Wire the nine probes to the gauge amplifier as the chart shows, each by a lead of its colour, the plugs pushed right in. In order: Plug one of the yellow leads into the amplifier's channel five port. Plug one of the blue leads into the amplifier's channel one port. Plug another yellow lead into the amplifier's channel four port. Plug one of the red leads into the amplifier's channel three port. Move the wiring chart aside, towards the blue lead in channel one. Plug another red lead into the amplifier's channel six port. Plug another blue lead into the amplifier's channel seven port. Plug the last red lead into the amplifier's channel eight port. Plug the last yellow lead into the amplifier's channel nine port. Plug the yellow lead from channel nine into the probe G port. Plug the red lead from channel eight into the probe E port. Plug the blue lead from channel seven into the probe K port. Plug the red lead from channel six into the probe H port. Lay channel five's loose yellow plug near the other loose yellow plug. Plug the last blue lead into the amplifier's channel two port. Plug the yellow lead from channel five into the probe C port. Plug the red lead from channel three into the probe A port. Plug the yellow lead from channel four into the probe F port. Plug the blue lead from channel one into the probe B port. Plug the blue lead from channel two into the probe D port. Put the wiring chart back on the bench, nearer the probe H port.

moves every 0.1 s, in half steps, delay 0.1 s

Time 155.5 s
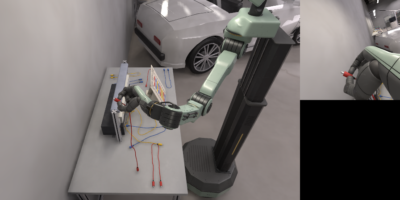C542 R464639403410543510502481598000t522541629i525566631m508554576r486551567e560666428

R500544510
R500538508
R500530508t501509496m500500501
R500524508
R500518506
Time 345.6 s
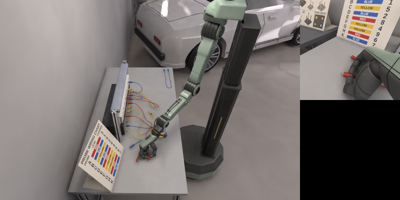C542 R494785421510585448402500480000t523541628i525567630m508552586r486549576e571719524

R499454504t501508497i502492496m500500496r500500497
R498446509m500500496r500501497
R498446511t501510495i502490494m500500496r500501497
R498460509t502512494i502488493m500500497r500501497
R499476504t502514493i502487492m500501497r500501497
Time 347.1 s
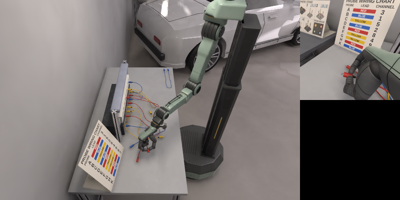C542 R492769426510585448401501483001t522541628i525567631m508554575r486552567e574721529

R475478586505524493500t501511495i502490494
R474474592505526493500t502513494i503488493
R475472596505528493500t502515493i503486492
R475472596505530493500t502517491i502485490
R475472598507530493500t502518490i501483489
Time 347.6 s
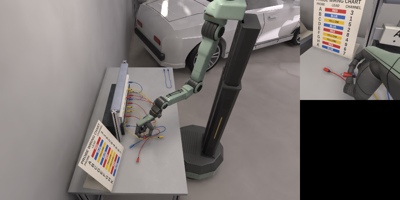C542 R486762450503586449400507506000t522541628i527567631m508554575r486552567e578724538

R477470598507528493500
R477468596505528493500
R477470596505530495500
R475468596507530495500
R477464594507530495500
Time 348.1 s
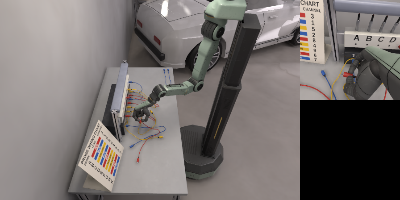C542 R479754477495588453407513534000t522541628i526567631m508554575r486552567e581725543

R474462592507532495500
R474462592508532497500
R472460593506532497500
R472460591506532499500
R474460590506532499500
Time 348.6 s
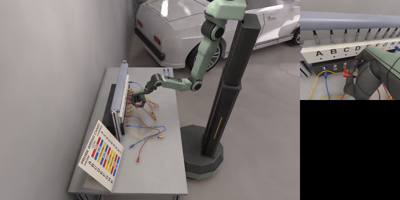C542 R471744503485590460421514560000t522541628i526566631m508554575r486552567e578724545

R474460592506534499500
R475462594506538501500
R477466594504538501500
R481474595502542502500
R488488598503546504500
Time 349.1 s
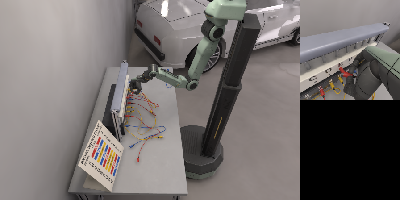C542 R464733530473591470446512583000t522541628i526567631m508554575r486552567e571723545

R495504592503548508500
R502520587502548510500t504518490
R507540580500548512500
R509554572500546512500
R502556555502536512500
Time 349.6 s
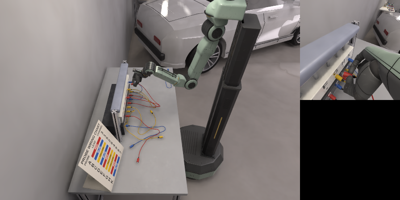C542 R463736555456589485486510599000t523541628i526567631m508554575r486552567e571723548

R488550535504524509500
R483540517503512504500
R483524505500504502500
R490512502
R496502501t502514493i502487492
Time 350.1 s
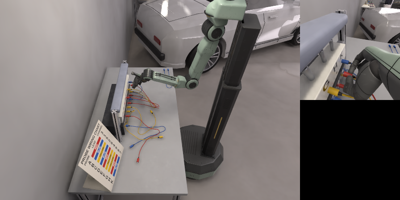C542 R460748564448586495506509599000t523541628i526567631m508554575r486552567e573724549

Rt501510495i501491494m500501499r500501499
Rt501508497i500493496
hold
Rm500499501r500499501
hold
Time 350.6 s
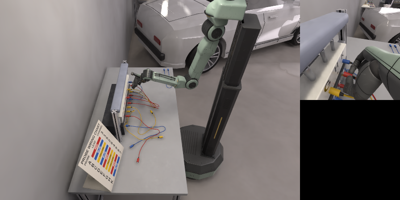C542 R459748564448585495506509599001t523541628i525567631m508555574r486553566e572723549

R500500500499500496500
R500500500499500494500
R498498500501498494500
R496498501501498492500
R498500500499498492500
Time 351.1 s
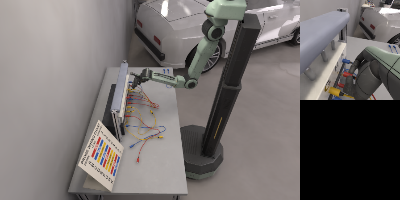C542 R459748564451587495505509599000t523541628i525567631m508554575r486552567e571723549

R498500500499498492500
R498498500501500492500
R498498500501500492500
R498500500501498492500
R498500502499498492500
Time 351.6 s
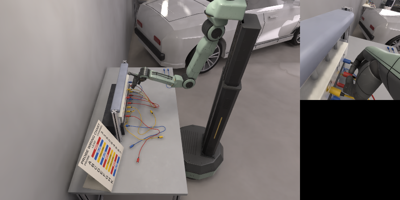C542 R459748564458591494505509600000t523541628i525567631m508554575r486552567e566722548

R498498500499498494500
R498498500501498494500
R496500501
R492500501
R492500499
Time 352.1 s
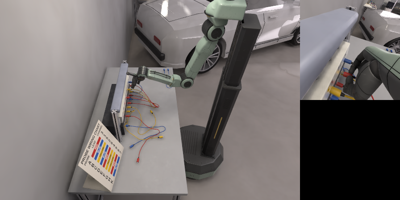C542 R458748565464593494504508600000t523541628i525567631m508554575r486552567e563721548

R494500499
R494498501
R492498501
hold
Rt502509495i502491495
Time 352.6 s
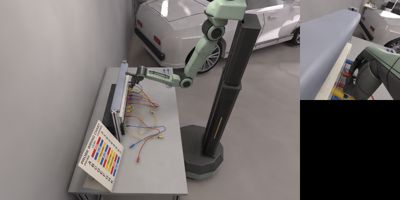C542 R457748565464593494504508600000t523541628i525567631m508554575r486552567e561720548

Rt502511495i502490494
Rt502513494i503488493
Rt502516492i503486491
R494502499t502517491i502484490
R491502496t502518490i501482488
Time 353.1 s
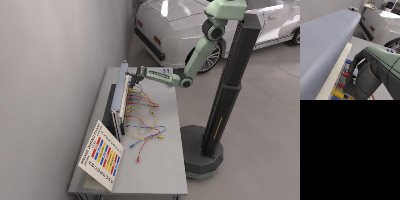C542 R457748565464593494504508600000t523541628i527567631m508554575r486552567e561720548

R489500496
R487498496
R486498499
R483500497
R481500497
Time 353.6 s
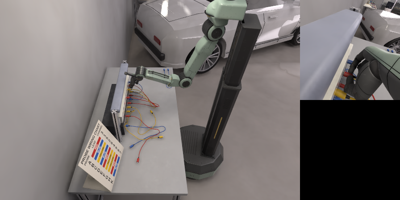C542 R455748565464593494504508600000t522542628i526567631m508554575r486552567e560720548

R481500497
hold
R487498498
R494500499
R502500500t505517491
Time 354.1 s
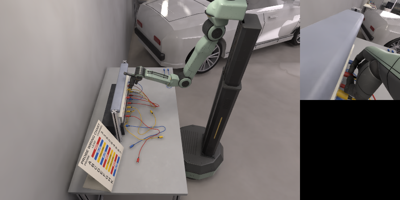C542 R454748565464593494504508600000t521542628i526567631m508554575r486552567e559719548

hold
hold
R502500498t503512494i501487492
Rt501504498i500496498
Rt499500500i501500500
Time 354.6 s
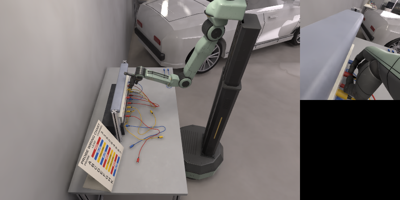C542 R454748564463593494504508600000t522542628i525567631m508554575r486552567e560720548

R504498497t500499500i501501500
R512492498t500499500i501501500
R520484498500502500500t500499500
R528476497498508502500t499497500i500503500
R532472496499514504500t500496500i499506500m500499503r500499503
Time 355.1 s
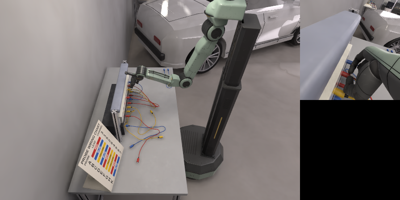C542 R457746564464593494504508600002t522540628i526569631m508554575r486552567e561720548

R523474492500526510500t500498500m500498508r500497507
R510478486501538514500t501501500i499502499m500498509r500497508
R503482481502546520500t500498500i498503499m500500507r500498507
R500486478503550526500t500496500i498505499m500501506r500500505
R502490477505546528500i499504500
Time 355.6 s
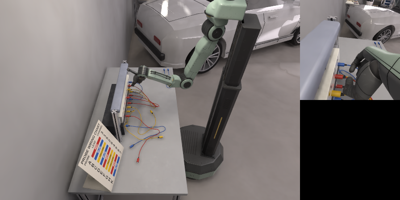C542 R462740562452588506531511594006t522538628i524575631m508552585r486548576e561720545

R505490481507540525500r500500502
R504494487506528519500m500500501
R502498491503514514500m500500501r500500501
R501500496501506508500
hold
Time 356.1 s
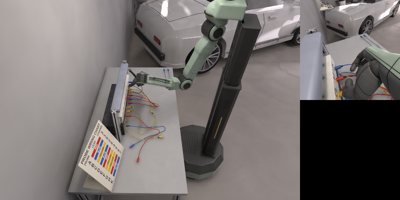C542 R462737558440575527557517581012t522534628i523579631m508552589r486548579e559719541

hold
B499500501
B492500507
B480500518
B467499530
